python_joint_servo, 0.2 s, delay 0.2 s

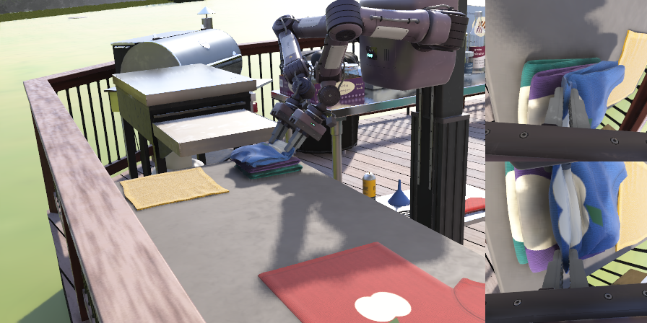R joints 89 68 -125 135 -23 -51 32, 427 -182 869, 64 11 -76, 77 0 64, 7. L joints 102 -9 -123 109 -66 -38 119, 428 -67 869, 64 -11 -76, 77 4 64, 7. Torso joints 719. Base. Camera 1192 1460 1375, -35 -89 -30, -92 39 -7
right.servo_j([1.557, 1.195, -2.181, 2.360, -0.398, -0.888, 0.564])
right.gripper.move(0.007)
left.servo_j([1.786, -0.154, -2.142, 1.908, -1.146, -0.666, 2.078])
left.gripper.move(0.007)
torso.move(0.719)
base.move(0.000, 0.000, 0.000)

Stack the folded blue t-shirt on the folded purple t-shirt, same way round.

right.servo_j([1.584, 1.180, -2.123, 2.367, -0.594, -0.826, 0.727])
right.gripper.move(0.038)
left.servo_j([1.797, -0.113, -2.108, 1.924, -1.129, -0.598, 2.036])
left.gripper.move(0.040)
